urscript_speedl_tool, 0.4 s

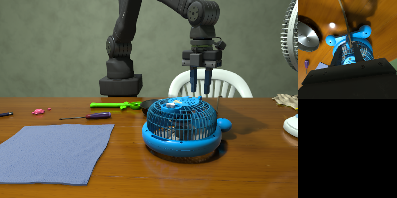R 159 157 655, 0 100 0, 77 0 -64, 34. Camera 297, -1 27 96, 100 2 0

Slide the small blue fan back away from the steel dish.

speedl(in_tool([-0.001, 0.002, 0.057, 0.00, 0.00, 0.00]), a=5)
rq_move(176)
